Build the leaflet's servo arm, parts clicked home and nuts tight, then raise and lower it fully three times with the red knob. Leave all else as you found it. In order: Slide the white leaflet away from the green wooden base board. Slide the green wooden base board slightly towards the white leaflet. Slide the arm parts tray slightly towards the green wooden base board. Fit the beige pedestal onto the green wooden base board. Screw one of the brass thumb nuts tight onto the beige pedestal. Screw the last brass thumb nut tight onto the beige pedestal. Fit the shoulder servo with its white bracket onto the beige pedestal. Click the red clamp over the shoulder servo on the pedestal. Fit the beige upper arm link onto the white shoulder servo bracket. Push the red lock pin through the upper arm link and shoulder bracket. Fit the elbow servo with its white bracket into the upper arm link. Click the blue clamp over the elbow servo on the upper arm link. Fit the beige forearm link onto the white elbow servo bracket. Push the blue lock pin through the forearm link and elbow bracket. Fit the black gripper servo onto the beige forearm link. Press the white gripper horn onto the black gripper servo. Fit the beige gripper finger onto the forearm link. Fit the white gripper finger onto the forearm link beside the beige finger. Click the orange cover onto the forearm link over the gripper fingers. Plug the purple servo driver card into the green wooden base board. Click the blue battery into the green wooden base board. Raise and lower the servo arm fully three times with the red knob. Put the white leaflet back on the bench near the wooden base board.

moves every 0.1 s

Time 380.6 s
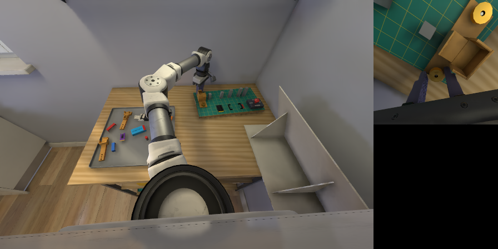C554 R521634412500600500449500414033e473570337 E497554

R499500500500440500500
R500500500500440500500
R500500500501439499500
R500500500501439499500
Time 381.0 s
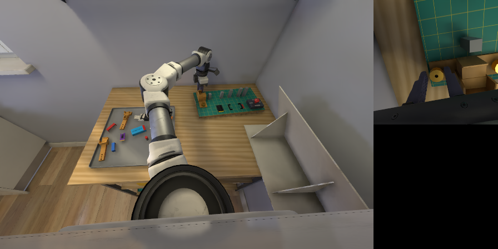C554 R521635412499600500532500405033e473569337 E497554

R499500499500440500500
R499500499500440500500
R500500500500440500500
R501500500501440499500
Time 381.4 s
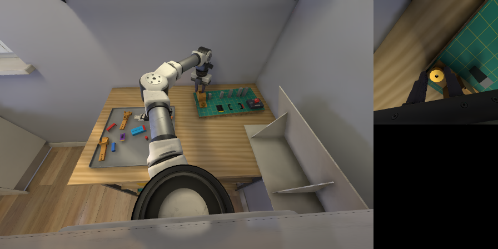C554 R521635412499600499592500461033e473568337 E497554

R501500500500440499500
R500500499500440500500
R500500499500440500500
R501500499500440500500e499500499
